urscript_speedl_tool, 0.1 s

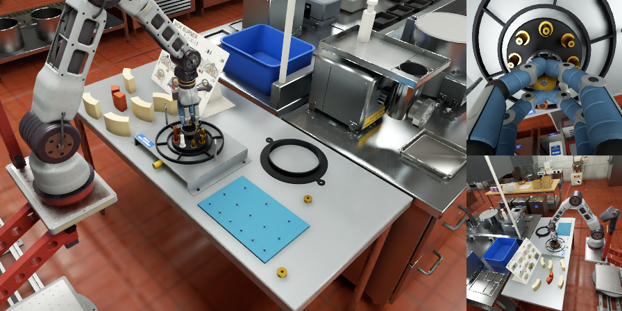R -136 867 1205, 0 100 0, 42 0 -91, 0, tips 21 -3 147, 18 6 146, -18 5 146, -18 -1 144. Base. Camera 1012, 2 65 76, 100 -3 0

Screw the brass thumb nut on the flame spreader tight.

speedl(in_tool([0.001, 0.004, 0.004, 0.02, -0.03, 0.38]), a=5)
rq_move(255)
set_thumb([0.000, 0.000, 0.000])
set_index([0.000, 0.000, 0.000])
set_middle([0.000, 0.000, 0.000])
set_ring([0.000, 0.000, 0.000])
set_base([0.000, 0.000, 0.00])
